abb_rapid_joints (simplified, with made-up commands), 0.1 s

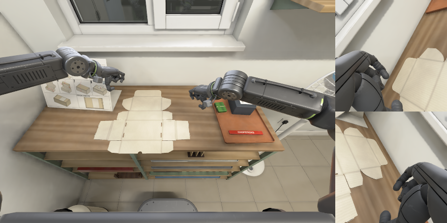R joints 78 54 -85 117 58 -55 39, 513 -125 978, 4 5 -100, 85 52 6, 23, tips 13 15 91, 14 64 90, 6 36 62, -8 34 55, -18 33 50. L joints 107 57 -115 99 90 -38 13, 581 222 1018, 4 -5 -100, -85 52 -7, 24, tips 13 -14 90, 13 -65 91, 5 -37 62, -8 -34 55, -18 -33 50. Torso joints 741. Base. Head 0 52. Camera 129 0 1404, 62 0 -78, 0 -100 0
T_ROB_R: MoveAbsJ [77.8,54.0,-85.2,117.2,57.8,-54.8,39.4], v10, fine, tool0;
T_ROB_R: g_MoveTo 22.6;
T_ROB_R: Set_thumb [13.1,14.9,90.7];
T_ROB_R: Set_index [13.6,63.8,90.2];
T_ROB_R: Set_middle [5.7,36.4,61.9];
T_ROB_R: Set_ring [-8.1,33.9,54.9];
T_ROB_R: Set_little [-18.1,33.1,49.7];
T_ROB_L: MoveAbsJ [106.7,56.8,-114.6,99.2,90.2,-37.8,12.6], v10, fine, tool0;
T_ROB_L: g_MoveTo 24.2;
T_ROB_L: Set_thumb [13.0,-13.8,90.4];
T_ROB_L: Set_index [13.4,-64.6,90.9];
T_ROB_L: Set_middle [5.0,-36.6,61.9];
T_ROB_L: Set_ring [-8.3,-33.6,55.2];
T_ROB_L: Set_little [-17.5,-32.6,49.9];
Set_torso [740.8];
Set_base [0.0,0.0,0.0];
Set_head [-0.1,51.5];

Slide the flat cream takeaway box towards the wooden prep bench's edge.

T_ROB_R: MoveAbsJ [76.5,44.1,-88.5,102.1,65.2,-43.1,21.5], v800, fine, tool0;
T_ROB_R: g_MoveTo 26.6;
T_ROB_R: Set_thumb [13.2,12.0,90.9];
T_ROB_R: Set_index [13.0,66.3,92.0];
T_ROB_R: Set_middle [4.7,36.4,62.3];
T_ROB_R: Set_ring [-8.2,33.9,55.9];
T_ROB_R: Set_little [-17.1,33.1,50.1];
T_ROB_L: MoveAbsJ [93.6,58.0,-107.3,87.3,111.9,-35.6,-26.8], v600, fine, tool0;
T_ROB_L: g_MoveTo 26.8;
T_ROB_L: Set_thumb [13.1,-12.0,90.7];
T_ROB_L: Set_index [13.0,-66.5,91.3];
T_ROB_L: Set_middle [5.0,-36.6,62.9];
T_ROB_L: Set_ring [-7.6,-33.7,55.6];
T_ROB_L: Set_little [-17.2,-32.5,49.8];
Set_base [0.1,0.1,0.0];
